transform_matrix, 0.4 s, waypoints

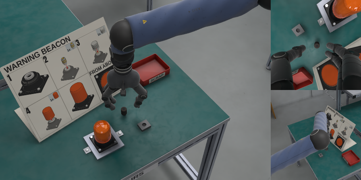R 780 -91 72, 0 0 -100, 62 78 0, 66, tips 0 -45 177, 15 43 178, -15 43 178. Camera 89 351 1080, 54 -38 -75, -58 -81 -1
matrix: -0.785 0.620 -0.002 0.780 0.620 0.785 -0.003 -0.091 -0.001 -0.003 -1.000 0.072; gripper: 0.066; thumb: 0.000 -0.045 0.177; index: 0.015 0.043 0.178; middle: -0.015 0.043 0.178

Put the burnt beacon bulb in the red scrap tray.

matrix: -0.785 0.620 0.002 0.780 0.620 0.785 -0.006 -0.091 -0.005 -0.003 -1.000 0.067; gripper: 0.062; thumb: 0.000 -0.041 0.176; index: 0.015 0.039 0.178; middle: -0.015 0.039 0.178
